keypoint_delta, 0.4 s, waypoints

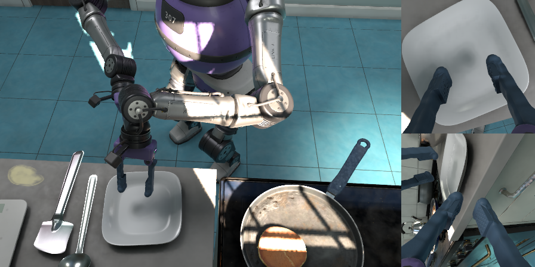R -192 791 520, 18 35 -92, -7 94 34, 16. L -155 753 360, -9 86 -50, -98 0 18, 48. Camera 829, 0 83 56, 100 0 0

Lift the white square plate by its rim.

R500500500 L500516500
